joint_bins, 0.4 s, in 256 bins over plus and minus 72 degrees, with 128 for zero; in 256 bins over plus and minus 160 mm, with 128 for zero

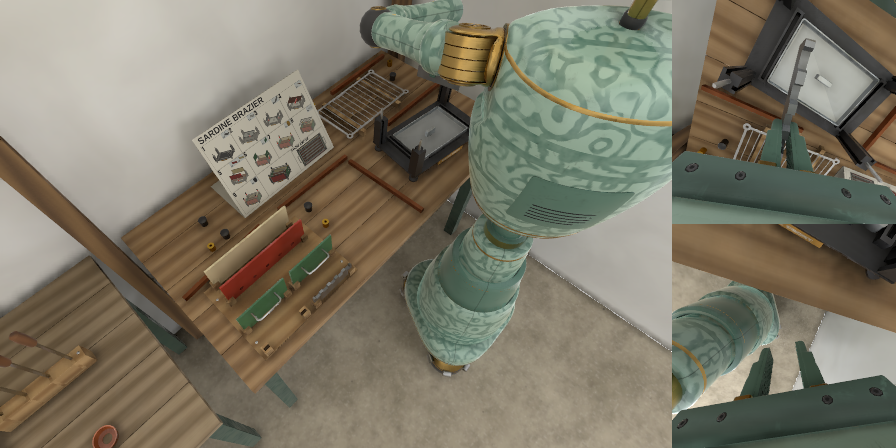R joints 39 8 -88 91 70 -103 27, 265 31 905, 0 1 -100, 100 0 0, 31. L joints 65 48 -83 89 100 -92 141, 463 294 1026, 0 0 -100, -95 31 0, 8. Torso joints 523. Base. Camera -704 311 1912, 50 15 -85, 24 -97 -4

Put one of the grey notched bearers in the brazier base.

128 128 128 128 128 128 128 71 117 105 126 106 112 141 106 1 128 128 128 128
